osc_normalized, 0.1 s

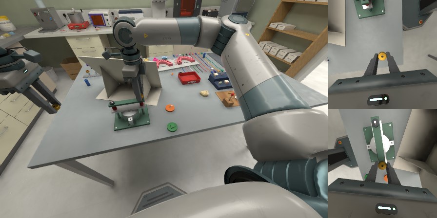R 552 -41 151, 0 0 -100, 92 -38 0, 30. L 551 298 183, 0 0 -100, -100 10 0, 31. Camera 130 -24 501, 64 -21 -74, -31 -95 0

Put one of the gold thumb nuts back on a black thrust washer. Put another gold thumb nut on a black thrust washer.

[0.000, 0.000, 0.000, -0.001, 0.002, -0.325, 0.68, 0.000, 0.000, 0.000, 0.000, 0.000, 0.000, 0.65]
